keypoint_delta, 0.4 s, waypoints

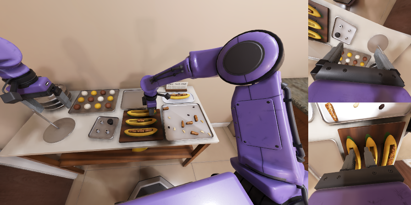R -18 505 382, -1 100 0, 15 0 -99, 29. L -407 326 270, 0 100 0, -98 0 -22, 94. Base. Camera 591, 0 74 67, 100 0 0

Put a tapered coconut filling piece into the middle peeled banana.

R591523569495500497508500500 L500500500 B500500500
